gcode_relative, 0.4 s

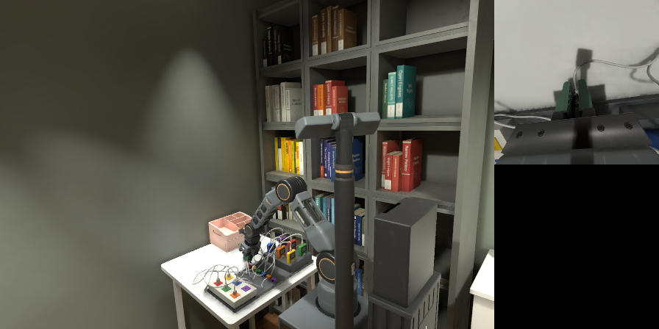R 574 -15 38, 34 0 -94, -2 -100 0, 10. Base. Camera -434 832 762, 74 -65 -18, -67 -74 -6

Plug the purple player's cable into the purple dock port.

G91 G1 X-7.3 Y0.5 Z-9.8 A0.0 B0.0 C0.0 S9.0
